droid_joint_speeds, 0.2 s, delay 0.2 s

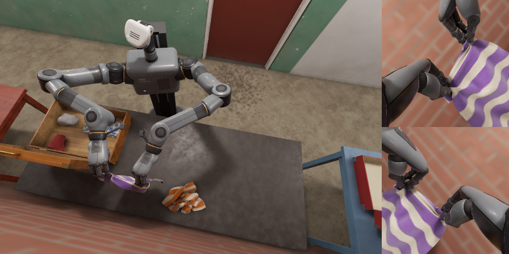R joints 111 85 -91 120 47 -58 69, 652 -195 1265, 56 -14 -82, 83 12 55, 0, tips 18 41 123, 24 55 126, 6 53 125, -13 48 121. L joints 100 50 -78 98 46 -44 58, 693 -64 1226, 54 -15 -82, -67 52 -54, 0, tips 15 -39 124, 24 -52 125, 6 -55 126, -13 -47 121. Torso joints 619. Base. Camera 799 109 1999, -39 7 -92, 11 99 3

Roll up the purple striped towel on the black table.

[-0.03, -0.16, 0.00, -0.17, -0.02, 0.02, 0.00, 1.00, 0.000, 0.000, 0.000, 0.000, 0.000, 0.000, 0.000, 0.000, 0.000, 0.000, 0.000, 0.000, -0.02, -0.04, -0.01, -0.13, 0.02, 0.04, -0.05, 1.00, 0.000, 0.000, 0.000, 0.000, 0.000, 0.000, 0.000, 0.000, 0.000, 0.000, 0.000, 0.000, 0.000, -0.030, 0.000, -0.04]
